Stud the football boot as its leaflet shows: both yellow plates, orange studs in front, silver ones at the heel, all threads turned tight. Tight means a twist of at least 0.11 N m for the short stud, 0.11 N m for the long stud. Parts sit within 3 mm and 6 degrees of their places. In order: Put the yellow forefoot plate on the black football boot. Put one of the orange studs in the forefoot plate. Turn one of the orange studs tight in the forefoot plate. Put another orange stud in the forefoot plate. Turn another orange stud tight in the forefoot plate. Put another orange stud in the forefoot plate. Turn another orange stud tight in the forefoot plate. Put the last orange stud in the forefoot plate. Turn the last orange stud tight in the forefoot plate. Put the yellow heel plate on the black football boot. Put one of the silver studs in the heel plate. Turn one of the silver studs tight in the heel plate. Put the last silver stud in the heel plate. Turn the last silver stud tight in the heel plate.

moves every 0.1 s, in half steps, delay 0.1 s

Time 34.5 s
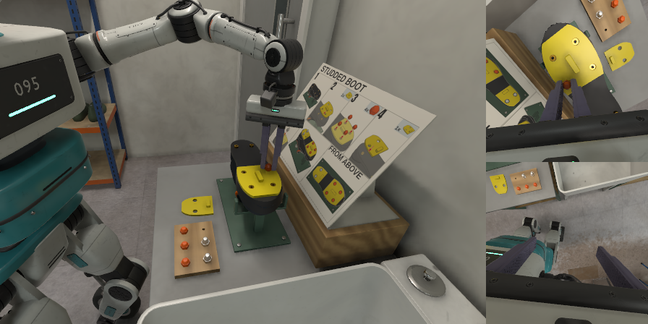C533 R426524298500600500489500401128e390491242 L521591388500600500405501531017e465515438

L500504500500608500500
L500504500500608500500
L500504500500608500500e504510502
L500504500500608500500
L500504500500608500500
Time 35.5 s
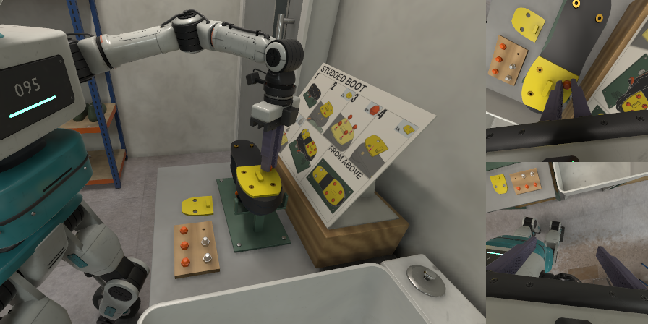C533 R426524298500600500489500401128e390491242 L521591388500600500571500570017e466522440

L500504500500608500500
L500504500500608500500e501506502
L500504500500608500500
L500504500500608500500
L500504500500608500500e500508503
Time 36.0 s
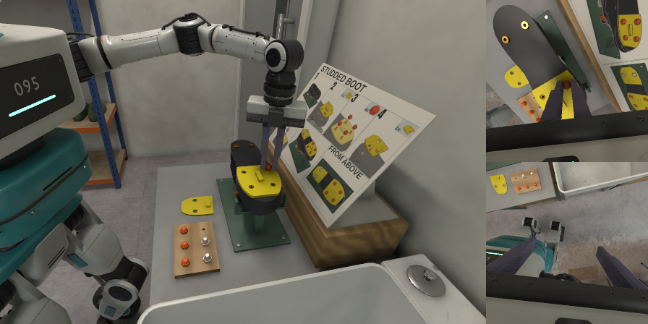C533 R426524298500600500489500401128e390491242 L521591388500600500597500475017e467524440

L500504500500608500500
L500504500500608500500
L500504500499606498500e502506503
L500504500499606498500
L500504500500600500510
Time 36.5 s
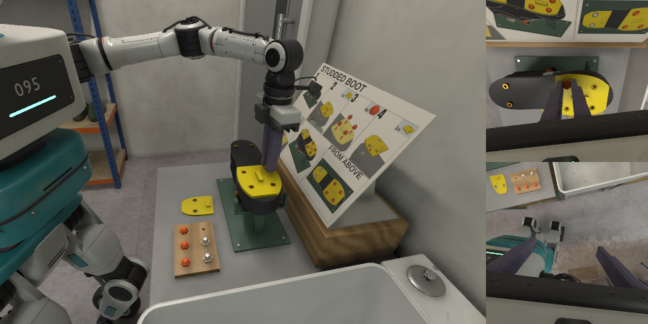C533 R426524298500600500489500401128e390491242 L521591388500600500529500404017e467526440

L500504500500562500500
L500504500500522500500
hold
hold
hold
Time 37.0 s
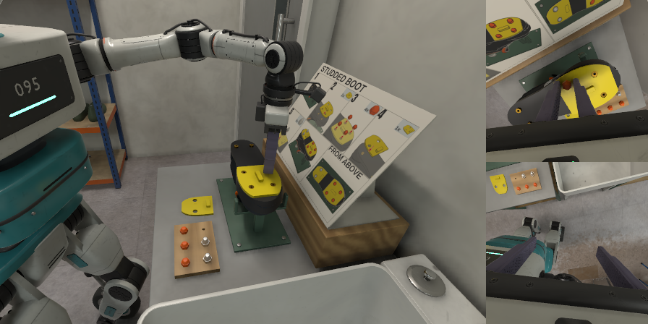C533 R426524298500600500489500401128e390491242 L521592388500600500491500400027e467527440

L500498500500498500500
L502486499500486500500e498486497
L502476499500470500500e497478495
L500482500500438500500
L500494500500406500500
L500500500498394501500
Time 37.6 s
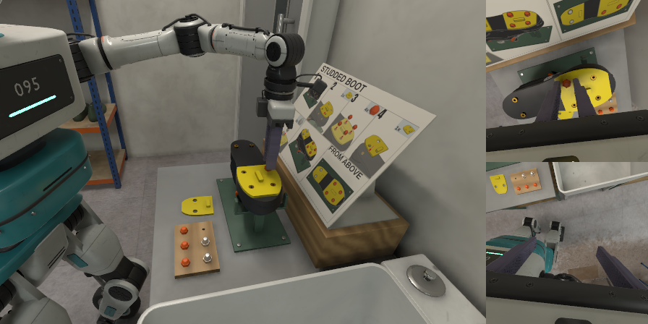C533 R426524298500600500489500401128e390491242 L521588388500600500518500402027e467525440

L500502500500392500500e497490500
L500500500500392500500
L500498500500392500500
L500500503500392500500e500492497
L498502501500392500500
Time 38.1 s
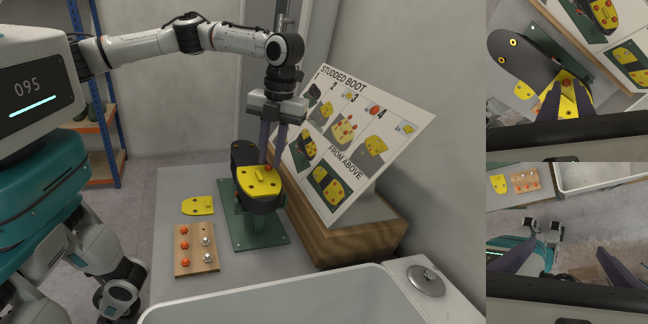C533 R426524298500600500489500401128e390491242 L521588388500600500594500465027e466523440

L499500498498392501500e497490500
L500500500498392501500
L500498500501394502500
L500500500501394502500e498488494
L500500500500392500500
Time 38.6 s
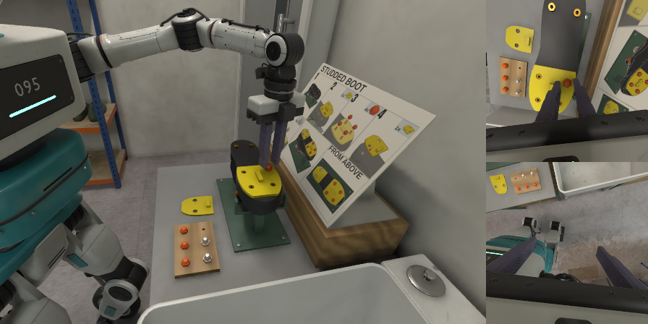C533 R426524298500600500489500401128e390491242 L521588388500600500578500563027e466521439

L500500500500392500500
L500500500500392500500e498490497
L500500500500392500500
L499500498500392500500e497486495
L500500500500392500500
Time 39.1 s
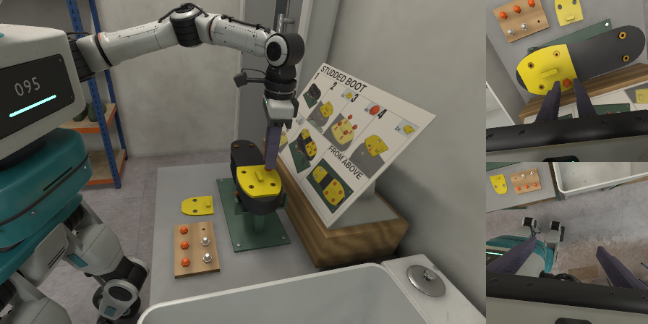C533 R426524298500600500489500401128e390491242 L521588388500600500485500599027e465518439

L500500500498392501500
L500500500498392501500e497488495
L500500500500392500500
L502498499500394500500
L500500500500394500500e497484492
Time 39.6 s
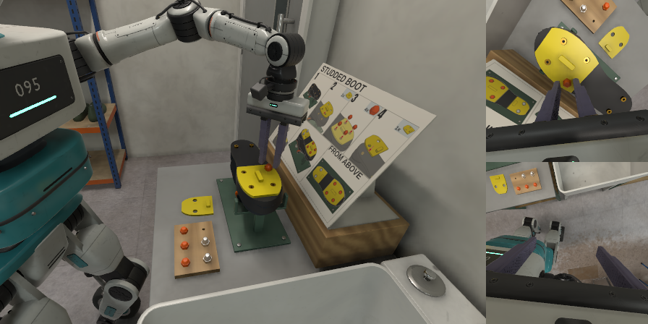C533 R426524298500600500489500401128e390491242 L521588388500600500407500537027e464515437

L500502500500398500500
L500510500500424500500
L500518500500456500473
L500514500500480500500
L500506500
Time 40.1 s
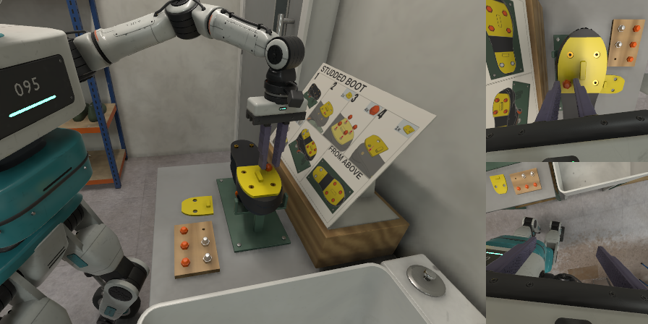C533 R426524298500600500489500401128e390491242 L521590388500600500408500460027e464513436

hold
hold
hold
hold
hold
L498500501500548500500
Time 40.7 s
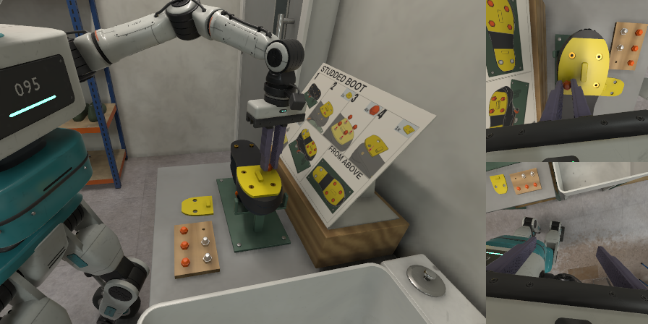C533 R426524298500600500489500401128e390491242 L521591388500600500409500458017e464513436

L498500501500598500500e502508506
L500500500500612500500
L500500500500612500500
L501500502499612498500e502510506
L501500502499612498500
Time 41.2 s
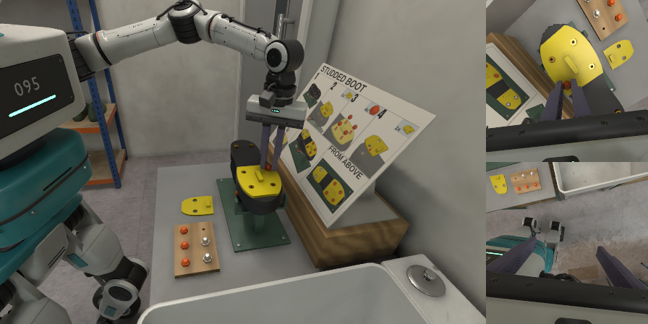C533 R426524298500600500489500401128e390491242 L521591388500600500407500536017e465516437

L501500502500612500500
L501500502500614500500e502510503
L503500500499614498500
L503500500500612497500
L502500499500612497500e502508503
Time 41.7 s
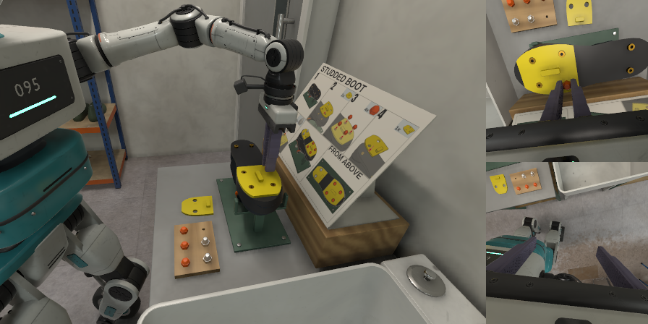C533 R426524298500600500489500401128e390491242 L521591388499600500489500599017e466519439

L502500499500614500500
L502500499500614500500e503510500
L502500499499612498500
L502500499499612498500e503506500
L502500499499614498500
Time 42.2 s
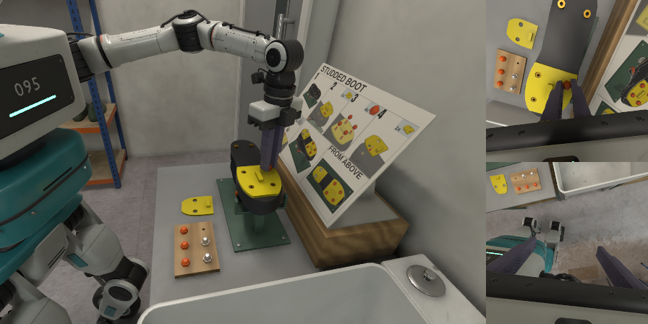C533 R426524298500600500489500401128e390491242 L521591388500600500583500556017e466522440

L500500497499614498500
L500500497500612500500e502506499
L500500497500612500500
L500500497499614498500
L499500498499614498500e501504504
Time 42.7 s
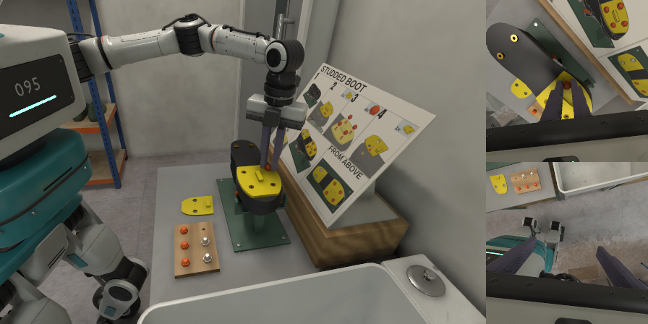C533 R426524298500600500489500401128e390491242 L521591388500600500588500453017e467524440

L499500498500612500500
L499500498500612500500
L499500498498606501510e500506503
L499500498498566501500
hold
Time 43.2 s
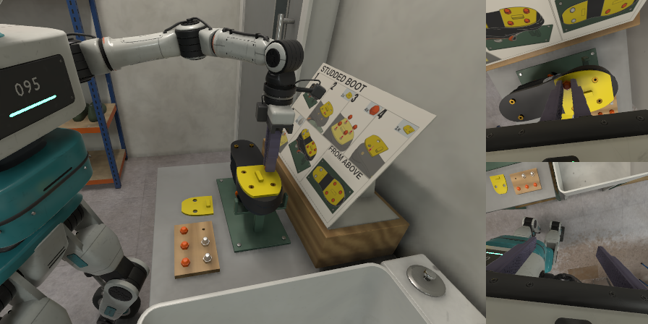C533 R426524298500600500489500401128e390491242 L521591388500600500501500400017e467526440

L498500501500502500500
L498500501500498500500
L500490500500486500500
L500480500500468500500
L500486500500436500500
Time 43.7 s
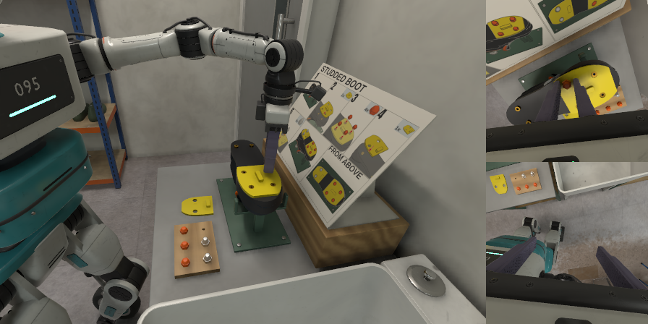C533 R426524298500600500489500401128e390491242 L521590388500600500496500400027e467526440

L501496502500408500500e499490498
L501500502500396500500
L502500499500392500500
L500500500500392500500e499488496
L500500500500392500500
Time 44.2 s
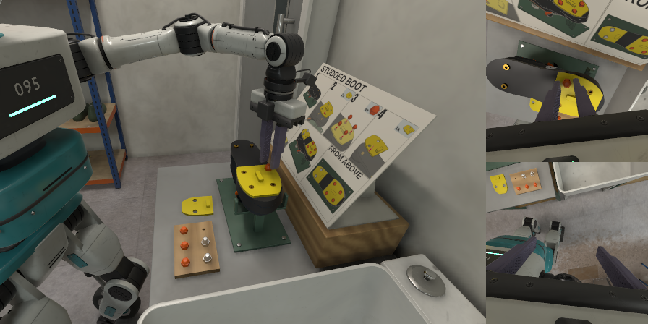C533 R426524298500600500489500401128e390491242 L521588388500600500572500430027e467524440

L500498500500392500500
L500500500498392501500e499492498
L500502500498392501500
L500500500501392502500
L498500501501392502500e498488494
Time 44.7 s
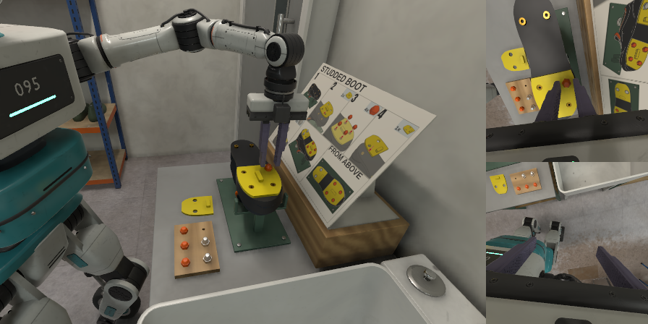C533 R426524298500600500489500401128e390491242 L521589388500600499596500527027e466522440

L500500500500392500500
L500500500500392500500
L500500500500392500500e498488497
L500500500500392500500
L499500498500394500500
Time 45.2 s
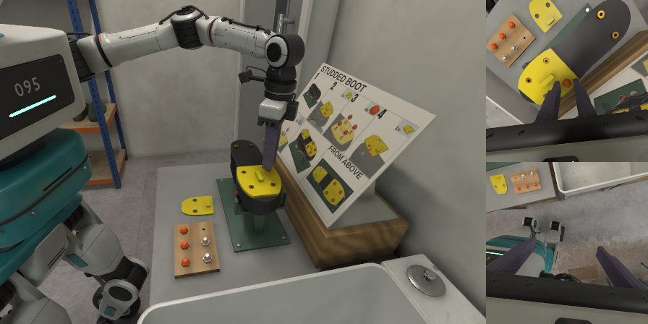C533 R426524298500600500489500401128e390491242 L521589388500600500525500597027e466519439

L500500500500394500500e497488495
L500498500498392501500
L500498500498392501500
L501500502500392500500e497486495
L500500500500392500500
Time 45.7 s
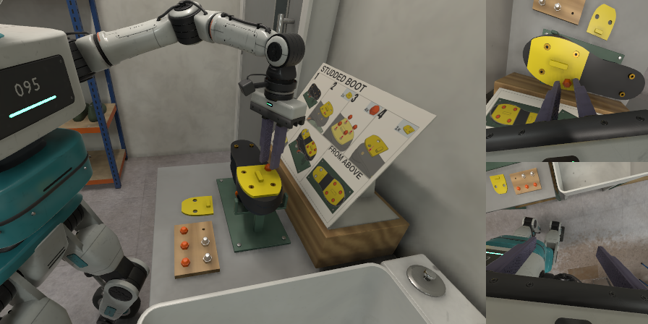C533 R426524298500600500489500401128e390491242 L521588388500600500429500571027e465516438

L499500498500392500500
L500500500500392500500e495484493
L500502500500398500500
L500510500500426500500
L500518500500456500473
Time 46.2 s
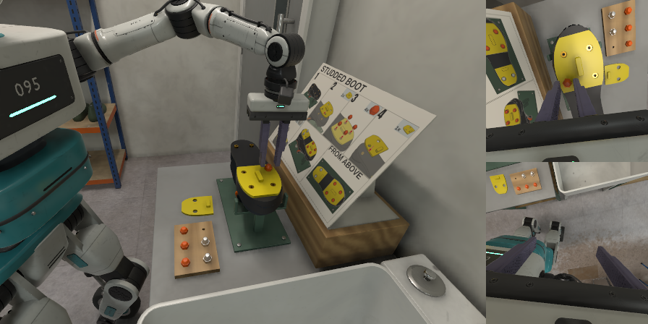C533 R426524298500600500489500401128e390491242 L521589388500600500403500476027e464512436

L500514500500480500500
hold
hold
hold
L500500500
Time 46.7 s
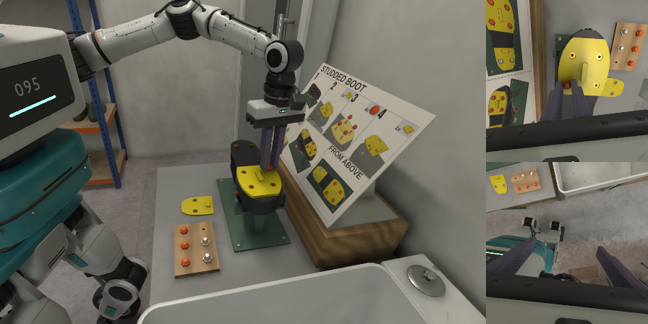C533 R426524298500600500489500401128e390491242 L521591388500600500410500457017e464513436

hold
hold
L500500500500548500500e500502503
L500500500500596500500
L500500500500612500500
L500500500500614500500e501514509
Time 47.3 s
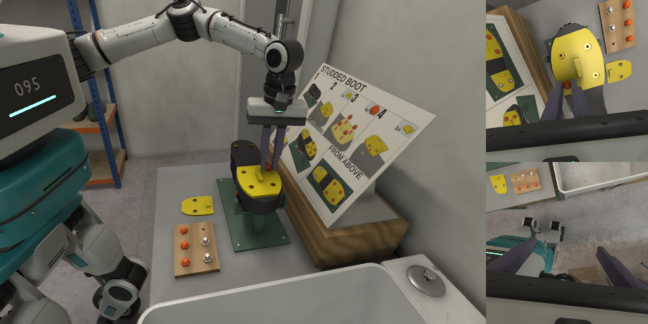C533 R426524298500600500489500401128e390491242 L521591388500600500400500503017e464514436

L500500500500612500500
L500500500500612500500e502512506
L500500500500614500500
L500500500500614500500e501508504
L500500500500612500500
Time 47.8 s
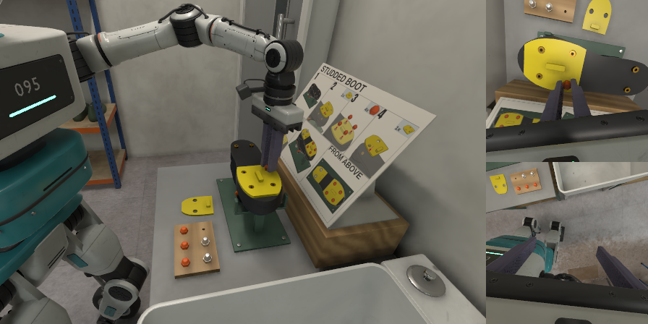C533 R426524298500600500489500401128e390491242 L521591388500600500457500590017e465518438

L500502500500612500500
L502502499500614500500e501508502
L502502499500614500500
L502502499500612500500
L502502499500612500500e501508502
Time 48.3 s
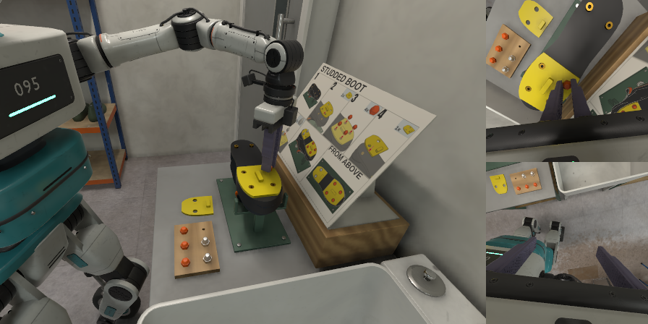C533 R426524298500600500489500401128e390491242 L521591388500600500560500580017e466521439

L502502499499614498500
L502502499499614498500
L502502499500612500500e500508503
L502502499500612500500
L500502500500614500500
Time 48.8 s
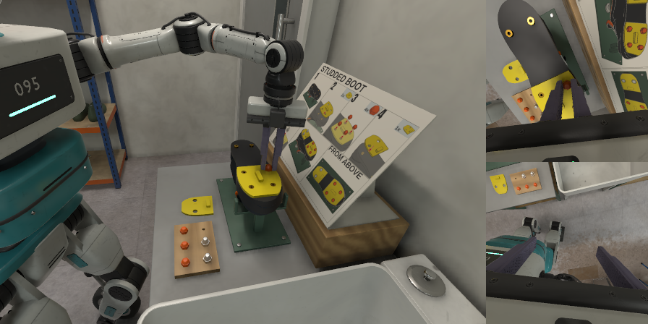C533 R426524298500600500489500401128e390491242 L521591388500600500599500484017e467523440

L500502500500614500500e500506503
L500502500500614500500
L500502500500612500500
L500502500500612500500e500504503
L500502500500606500510
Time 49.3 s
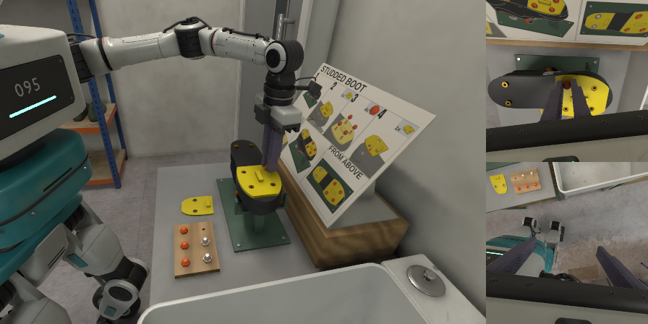C533 R426524298500600500489500401128e390491242 L521591388500600500532500405017e467526440

L500502500500566500500
hold
hold
hold
hold
L500496500500498500500
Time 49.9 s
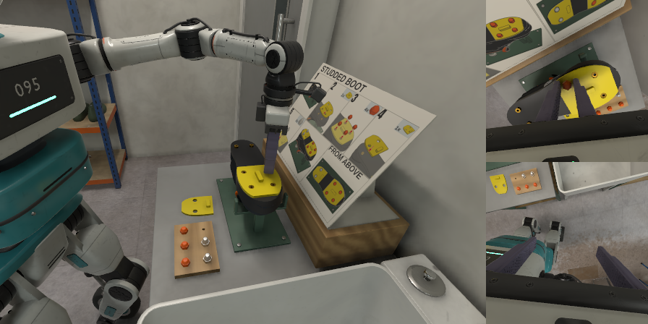C533 R426524298500600500489500401128e390491242 L521592388500600500492500400027e467527440

L500488500500488500500
L499480498500470500500
L499486498500436500500e496486501
L500496500500406500500e497488500
L501500502500396500500
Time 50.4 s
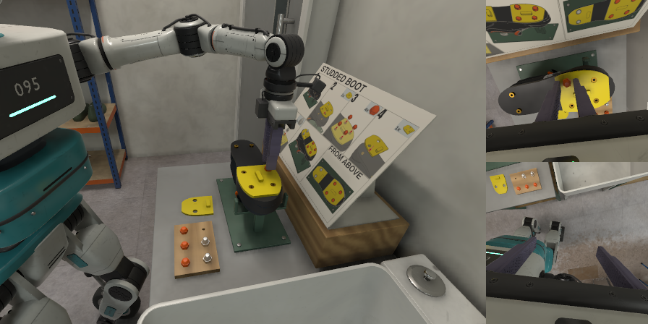C533 R426524298500600500489500401128e390491242 L521589388500600500529500404027e467525440

L500500500500392500500
L500500500500392500500e497490500
L500500500500392500500
L500500500500392500500
L500500500498392501500e499490498
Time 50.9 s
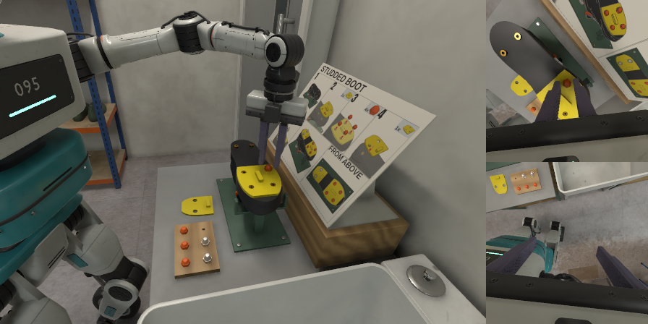C533 R426524298500600500489500401128e390491242 L521589388500600500597500476027e466523440

L500500500498392501500
L500500500500392500500
L500500500500392500500e499490496
L501500502500392500500
L500500500500394500500e498486494
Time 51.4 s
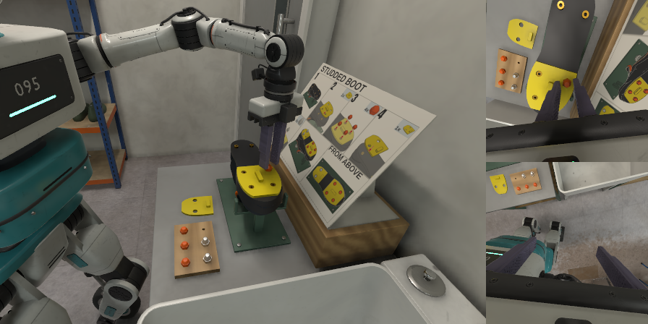C533 R426524298500600500489500401128e390491242 L521589388500600500570500572027e466521440

L500500500501394502500
L500498500500392500500
L499500498498392501500e497490500
L500500500498392501500
L500500500500392500500
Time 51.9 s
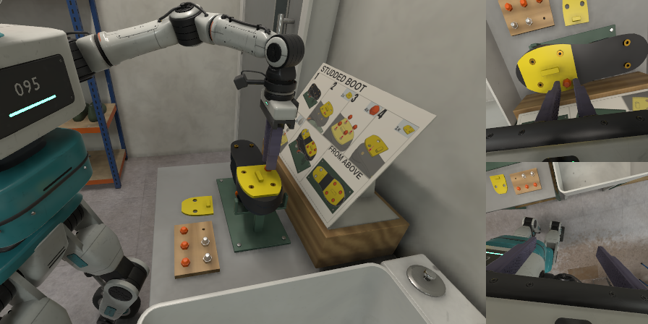C533 R426524298500600500489500401128e390491242 L521589388500600500474500597027e465518438

L500500500500392500500e497486495
L500500500500392500500
L500500500500392500500
L500500500500392500500e495486493
L500500500500392500500
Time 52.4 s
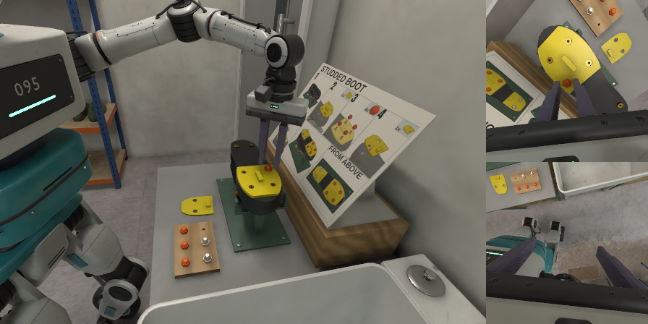C533 R426524298500600500489500401128e390491242 L521589388500600500403500526027e465515437

L500500500500398500500
L500510500500426500500e498492497
L500518500500458500473e499496496
L500514500500480500500
L500506500
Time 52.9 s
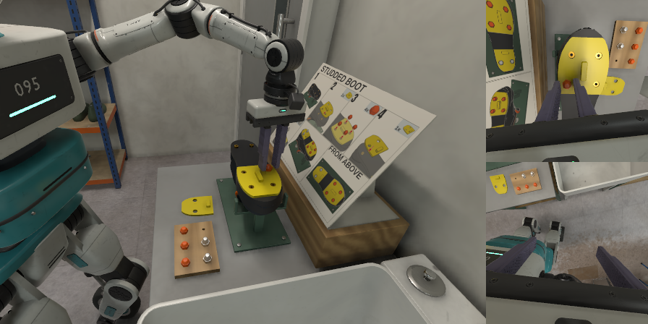C533 R426524298500600500489500401128e390491242 L521591388500600500409500458027e464512435

hold
hold
hold
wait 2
L500500500500548500500
L500500500500598500500
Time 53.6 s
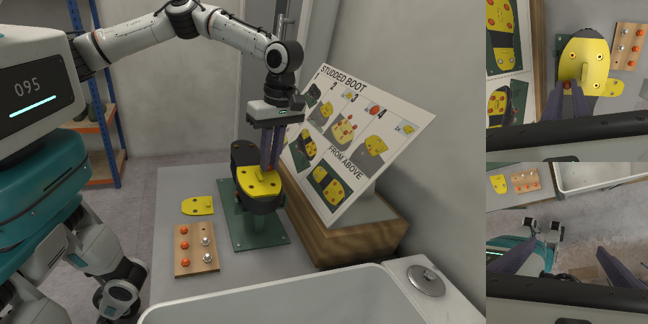C533 R426524298500600500489500401128e390491242 L521591388500600500408500462017e464512435

L500500500500612500500e503512508
L500500500500612500500
L500500500500612500500e502512506
L500500500500614500500
L500500500500614500500e502512506
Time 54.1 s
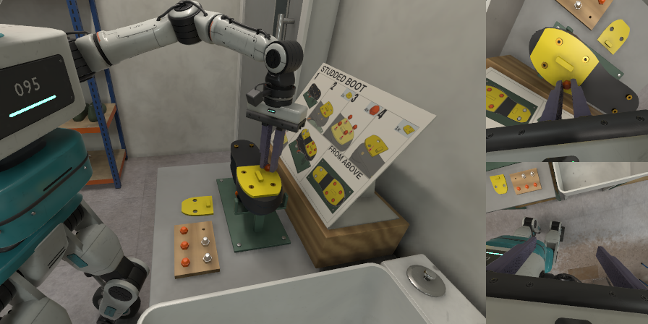C533 R426524298500600500489500401128e390491242 L521591388500600500422500563017e465516437

L500500500500612500500
L500500500500612500500e502510503
L500500500500612500500
L500500500500614500500e502510503
L500500500500614500500
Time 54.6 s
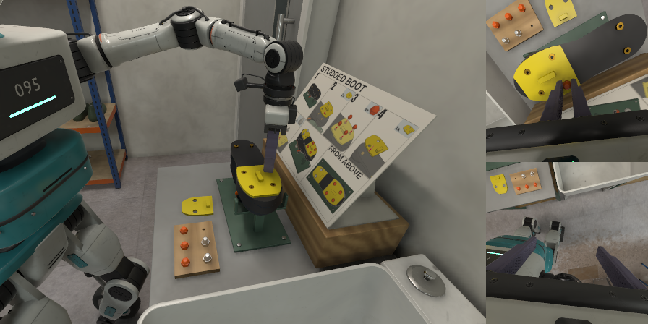C533 R426524298500600500489500401128e390491242 L521592388500600500520500598017e466520439

L500500500500612500500e504508499
L500500500500612500500
L502500499500614500500
L500500500500614500500e501508502
L500500500500612500500
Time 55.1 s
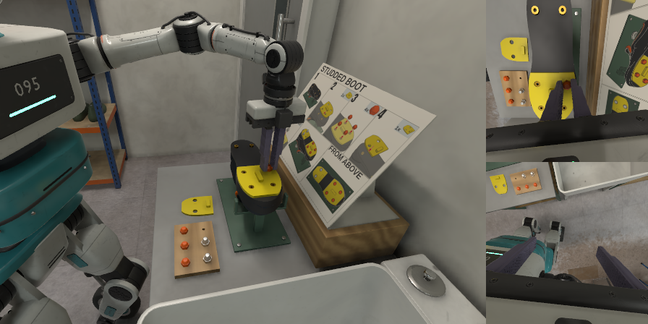C533 R426524298500600500489500401128e390491242 L521592388500600500596500527017e466523440

L500500500500612500500
L500500500500614500500e500506503
L500502500500614500500
L500502500500612500500e501508502
L500502500500612500500
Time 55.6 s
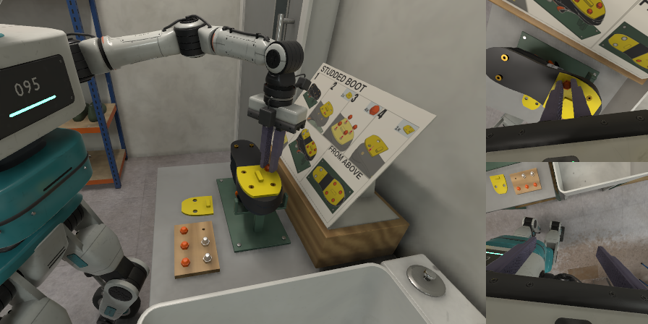C533 R426524298500600500489500401128e390491242 L521592388500600500569500427017e467525440

L500502500500614500500e500504503
L500502500500606500510
L500502500500564500500
hold
L500500500500502500500
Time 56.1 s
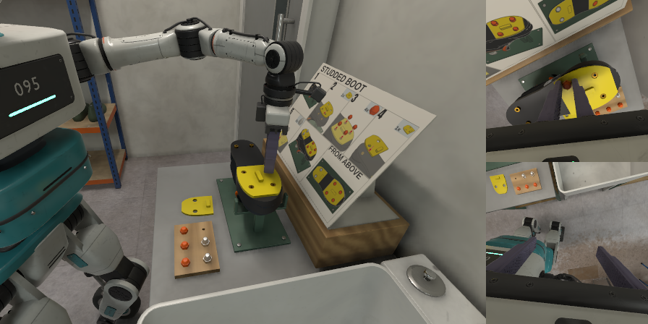C533 R426524298500600500489500401128e390491242 L521592388500600500493500400027e467527440

L500498500500498500500
L500488500500488500500
L500480500498470501500
L499484498500436500500e498486497
L500494500500406500500e499486496
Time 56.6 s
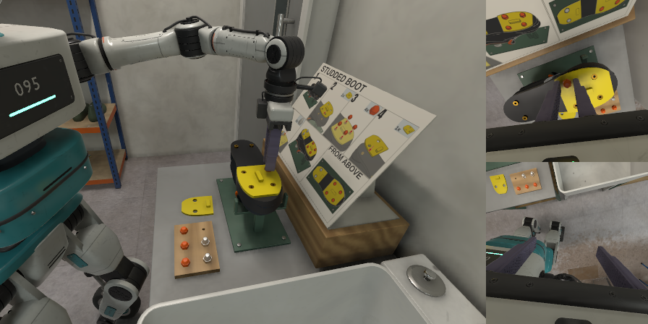C533 R426524298500600500489500401128e390491242 L521589388500600500511500401027e467526440

L500500500500394500500
L500500500500392500500
L500500500500392500500e499490498
L500500500500392500500
L500500500500392500500
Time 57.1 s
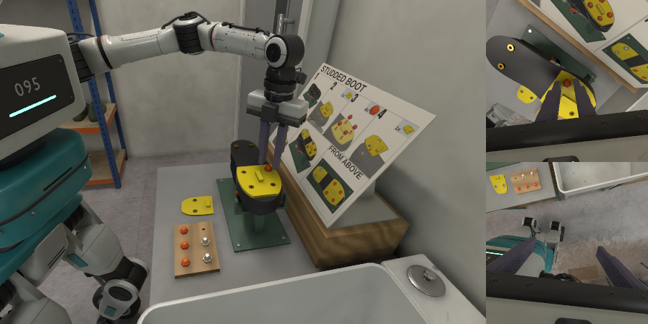C533 R426524298500600500489500401128e390491242 L521589388500600500590500457027e466523440

L500502500500392500500e498488497
L500500500500394500500
L500498500500394500500
L500500500498392501500e499492498
L500500500498392501500
